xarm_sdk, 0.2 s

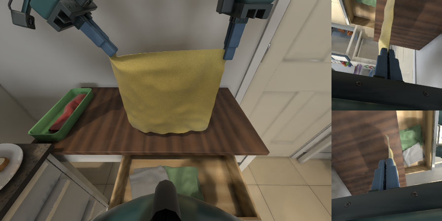R 433 -147 1173, -1 0 -100, -100 0 1, 2. L 433 128 1183, 1 -59 -80, 100 0 1, 2. Base. Head 0 42. Camera 113 0 1280, 74 0 -67, 0 -100 0
right.set_servo_cartesian([432.9, -147.1, 1173.4, 179.2, 0.2, -90.0])
right.set_gripper_position(14)
left.set_servo_cartesian([432.8, 127.9, 1183.2, 179.2, 36.4, 89.5])
left.set_gripper_position(13)
base.move(0.0, 0.0, 0.0)
head.move(0.0, 41.9)

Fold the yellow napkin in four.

right.set_servo_cartesian([432.8, -147.1, 1173.6, 179.3, 0.2, -89.9])
right.set_gripper_position(22)
left.set_servo_cartesian([432.7, 128.1, 1183.4, 179.3, 36.3, 89.5])
left.set_gripper_position(22)
base.move(-0.1, 0.0, 0.0)
